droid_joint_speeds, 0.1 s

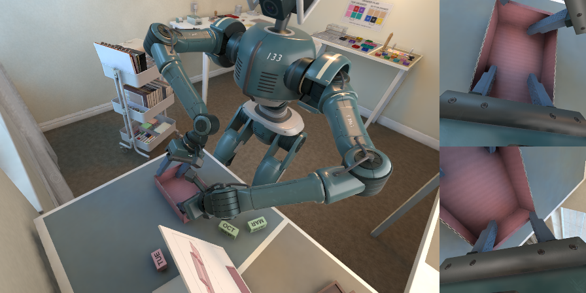R joints 101 -1 -120 93 -111 76 26, 488 8 818, 51 -23 -83, 81 -21 55, 61. L joints 81 45 -101 85 -53 52 -74, 492 120 797, -5 -66 -75, -100 8 0, 58. Torso joints 312. Base. Camera 736 426 1375, -56 -49 -67, -72 69 9

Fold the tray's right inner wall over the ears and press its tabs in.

[0.28, 0.40, 0.30, 0.39, -0.01, -0.31, -0.20, 0.47, 0.02, 0.02, -0.01, 0.05, -0.02, -0.02, 0.03, 0.47, -0.002, 0.000, 0.000, 0.00]
